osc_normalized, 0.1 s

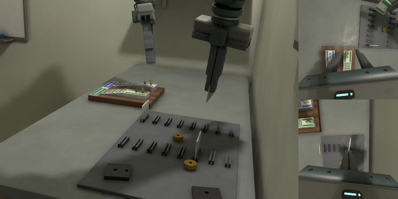R 717 -411 131, 4 21 -98, 70 -70 -13, 1. L 655 -135 145, 8 -26 -96, -41 -89 20, 63. Base. Camera 292 -1109 338, 33 89 -30, 94 -33 6

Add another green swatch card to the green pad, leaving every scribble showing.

[-0.085, 0.084, 0.028, 0.140, 0.025, -0.086, 0.99, -0.052, -0.125, 0.096, -0.114, -0.017, 0.078, 0.02, 0.000, 0.000, 0.000]
